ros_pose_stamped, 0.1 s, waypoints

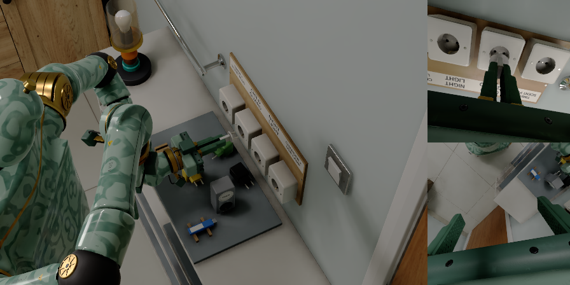R 281 47 1315, 0 0 -100, 0 100 0, 110. L 392 421 970, 84 55 0, -55 84 0, 7. Base. Camera 548 -656 2507, -9 57 -82, 99 13 -2
right_pose: {position: {x: 0.2811, y: 0.0474, z: 1.3150}, orientation: {x: 0.000, y: -1.000, z: 0.000, w: 0.001}}
right_gripper: {position: 0.1100}
left_pose: {position: {x: 0.3925, y: 0.4210, z: 0.9695}, orientation: {x: -0.202, y: 0.678, z: 0.200, w: 0.677}}
left_gripper: {position: 0.0066}
base: {forward: 0.0000, left: 0.0000, turn_left: 0.000}

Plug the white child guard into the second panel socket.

right_pose: {position: {x: 0.2811, y: 0.0476, z: 1.3153}, orientation: {x: 0.000, y: -1.000, z: 0.000, w: 0.000}}
left_pose: {position: {x: 0.4033, y: 0.4305, z: 0.9715}, orientation: {x: -0.203, y: 0.680, z: 0.201, w: 0.675}}
left_gripper: {position: 0.0000}
base: {forward: -0.0004, left: 0.0002, turn_left: 0.000}
